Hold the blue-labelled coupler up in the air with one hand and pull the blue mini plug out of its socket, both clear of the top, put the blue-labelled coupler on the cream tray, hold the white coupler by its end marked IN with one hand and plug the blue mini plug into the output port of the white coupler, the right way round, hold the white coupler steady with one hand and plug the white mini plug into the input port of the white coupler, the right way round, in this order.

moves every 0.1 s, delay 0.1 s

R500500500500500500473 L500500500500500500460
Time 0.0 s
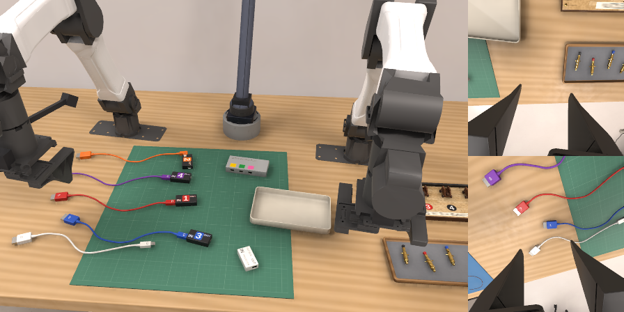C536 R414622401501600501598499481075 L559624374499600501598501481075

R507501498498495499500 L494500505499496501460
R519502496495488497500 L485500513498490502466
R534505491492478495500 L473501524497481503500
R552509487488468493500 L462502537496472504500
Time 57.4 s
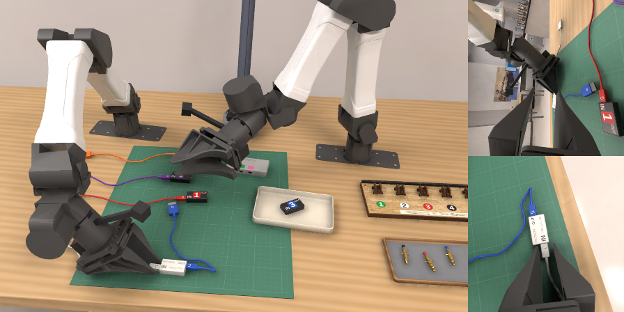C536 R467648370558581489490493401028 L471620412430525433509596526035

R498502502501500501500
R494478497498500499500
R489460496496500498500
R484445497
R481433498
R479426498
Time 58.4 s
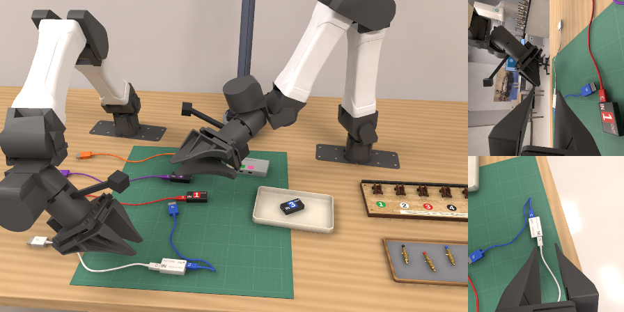C536 R460629368558580484489489401028 L471620412430525433509596526035

R497479508500499498500
R499482505
hold
L500492504
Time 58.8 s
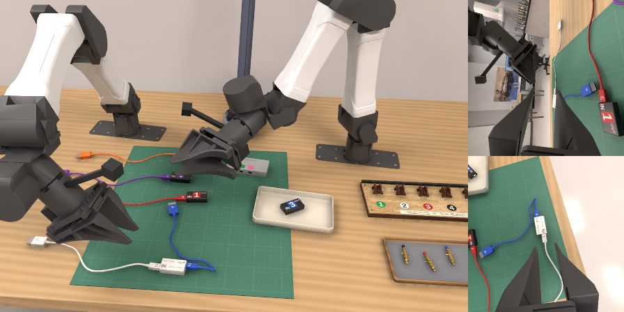C536 R459627370558580488490492401028 L471620412430525433509596526035

hold
hold
hold
hold
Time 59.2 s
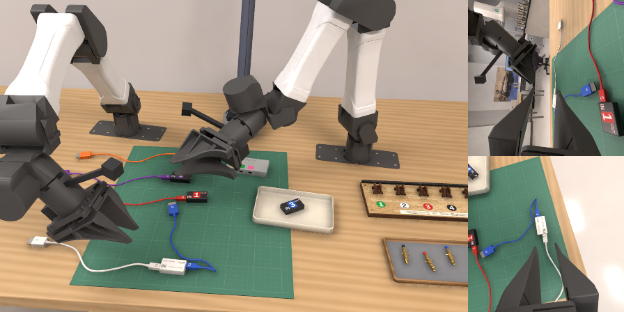C536 R459627370558580488490492401028 L471620412430525433509596526035

hold
hold
hold
hold
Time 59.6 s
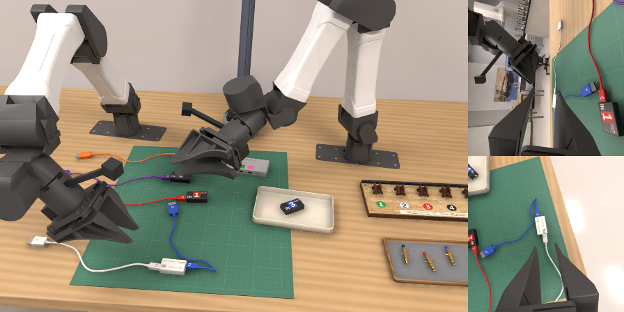C536 R459627370558580488490492401028 L471620412430525433509596526035

done
